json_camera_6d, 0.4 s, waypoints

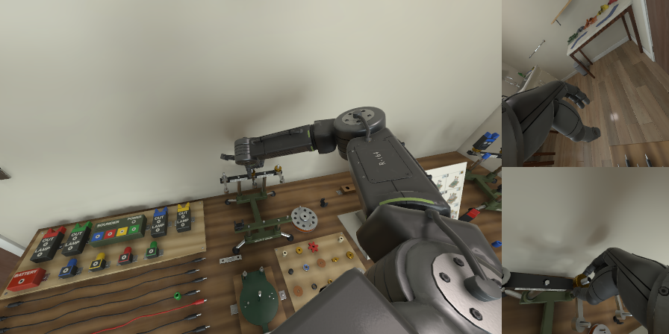R 3 19 744, 0 73 68, 32 -65 69, 12, tips 14 23 104, 13 56 105, 6 38 52, -8 36 47, -18 35 43. L -801 363 243, 0 74 68, 82 -39 42, 44, tips 12 -11 105, 20 -67 105, 6 -68 105, -8 -34 55, -18 -33 50. Base. Head -30 43. Camera 1542, 0 -73 -68
{"right": {"position": [0.003, 0.019, 0.744], "rotation": [-0.948, -0.220, 0.229, 0.317, -0.647, 0.694], "gripper": 0.012, "thumb": [0.014, 0.023, 0.104], "index": [0.013, 0.056, 0.105], "middle": [0.006, 0.038, 0.052], "ring": [-0.008, 0.036, 0.047], "little": [-0.018, 0.035, 0.043]}, "left": {"position": [-0.801, 0.363, 0.243], "rotation": [-0.573, -0.554, 0.603, 0.819, -0.390, 0.421], "gripper": 0.044, "thumb": [0.012, -0.011, 0.105], "index": [0.020, -0.067, 0.105], "middle": [0.006, -0.068, 0.105], "ring": [-0.008, -0.034, 0.055], "little": [-0.018, -0.033, 0.050]}, "base": [0.000, 0.000, 0.000], "head": [-0.531, 0.752]}

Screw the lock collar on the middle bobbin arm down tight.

{"right": {"position": [0.002, 0.018, 0.743], "rotation": [-0.929, -0.249, 0.274, 0.371, -0.635, 0.678], "gripper": 0.000, "thumb": [0.018, 0.044, 0.097], "index": [0.016, 0.034, 0.097], "middle": [0.006, 0.038, 0.053], "ring": [-0.008, 0.035, 0.047], "little": [-0.018, 0.034, 0.043]}, "left": {"position": [-0.801, 0.364, 0.243], "rotation": [-0.573, -0.555, 0.603, 0.819, -0.391, 0.420], "gripper": 0.044, "thumb": [0.012, -0.011, 0.105], "index": [0.020, -0.067, 0.105], "middle": [0.006, -0.068, 0.105], "ring": [-0.008, -0.034, 0.055], "little": [-0.018, -0.033, 0.050]}, "base": [0.000, 0.000, 0.000], "head": [-0.530, 0.752]}
